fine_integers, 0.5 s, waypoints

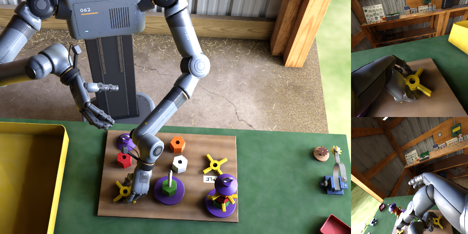R 549 -18 494, 20 87 -45, 96 -26 -7, 96, tips 17 -13 122, 29 106 123, 6 107 125, -18 107 121. L 645 -6 26, -7 -45 -89, -100 4 6, 35, tips 17 -11 124, 27 -82 125, 6 -44 75, -13 -40 67. Camera 1337 0 1750, -49 11 -86, 17 98 3
54892,-1777,49358,-17812,-13086,-10320,9600,1684,-1268,12194,2906,10595,12350,560,10699,12461,-1797,10679,12108,64450,-649,2575,19055,-19613,3903,3515,1716,-1101,12369,2671,-8154,12480,560,-4379,7508,-1309,-4020,6699

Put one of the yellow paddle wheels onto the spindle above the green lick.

55116,-1969,49321,-17809,-13075,-10303,9600,1682,-1267,12195,2905,10593,12351,560,10697,12462,-1797,10676,12109,64270,-886,2875,19067,-19579,3733,2318,1715,-2035,12322,2565,-7099,12434,560,-4376,7164,-1309,-4020,6399
